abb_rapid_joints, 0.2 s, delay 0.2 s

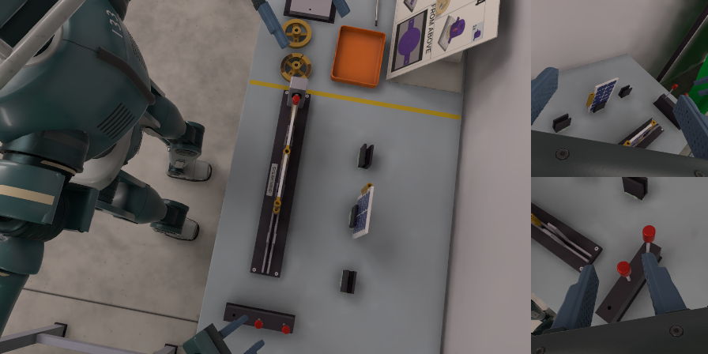R joints 98 101 -111 117 -68 41 -45, 400 -370 190, 50 49 -71, 71 -71 1, 43. L joints 30 51 -2 139 -103 63 16, 416 148 410, 63 -72 -29, -72 -68 11, 110. Torso joints 489. Base. Camera 410 -262 1070, -4 21 -98, 98 18 0
T_ROB_R: MoveAbsJ [97.6,101.2,-111.4,116.8,-67.8,41.1,-44.7], vmax, fine, tool0;
T_ROB_R: g_MoveTo 42.8;
T_ROB_L: MoveAbsJ [29.5,51.3,-2.3,139.3,-103.0,63.3,15.9], vmax, fine, tool0;
T_ROB_L: g_MoveTo 110.0;
Set_torso [489.0];
Set_base [0.0,0.0,0.0];

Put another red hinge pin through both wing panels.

T_ROB_R: MoveAbsJ [95.2,98.2,-113.4,115.2,-66.8,36.5,-46.0], vmax, fine, tool0;
T_ROB_R: g_MoveTo 30.8;
Set_base [-0.1,-0.1,0.0];
